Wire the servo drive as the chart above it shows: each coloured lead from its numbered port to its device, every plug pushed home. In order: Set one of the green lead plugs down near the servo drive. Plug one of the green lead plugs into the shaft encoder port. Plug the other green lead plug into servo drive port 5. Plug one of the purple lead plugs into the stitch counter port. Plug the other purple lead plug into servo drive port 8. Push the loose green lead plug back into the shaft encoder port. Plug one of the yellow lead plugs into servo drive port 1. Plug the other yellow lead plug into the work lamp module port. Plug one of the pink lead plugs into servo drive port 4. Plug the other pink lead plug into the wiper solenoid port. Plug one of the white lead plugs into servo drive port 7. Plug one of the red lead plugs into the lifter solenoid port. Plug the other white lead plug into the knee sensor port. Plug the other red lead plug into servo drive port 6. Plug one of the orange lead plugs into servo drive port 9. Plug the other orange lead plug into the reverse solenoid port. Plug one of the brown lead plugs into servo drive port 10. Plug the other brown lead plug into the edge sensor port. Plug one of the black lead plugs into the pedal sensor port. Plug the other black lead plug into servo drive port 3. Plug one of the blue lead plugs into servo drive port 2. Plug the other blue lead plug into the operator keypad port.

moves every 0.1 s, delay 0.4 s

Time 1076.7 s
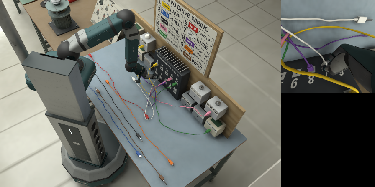C553 R528823523597523494483585550003t518534624i517558625m506545563e480696514

R500500500t500498500i499502500
R498500499t500496500i499504500
R490498496t499494500i499507500m500500502
R480496492t497494499i499507500m500499506
R472493489500501501500t497497499i499504500m500499504
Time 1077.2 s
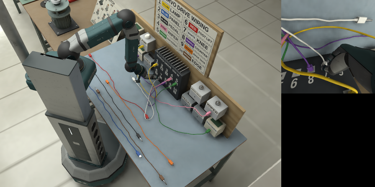C553 R528823523597523494483585551006t518531625i516560625m506545563e480696514

R467491485500501503500t498500500m500497505
R462487480499503507500m500499504
R458483477500506511500m500499504
R457479482504511515500
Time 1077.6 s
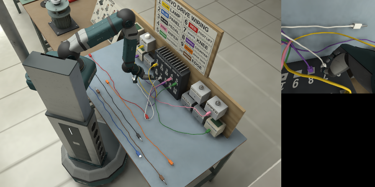C553 R520821520597523494483584551015t516526624i515567625m506544568e479694514

R459476491509517518500m500500502
R467475506514523519500
R473476520517529520500m500501502
R475476526517532521500
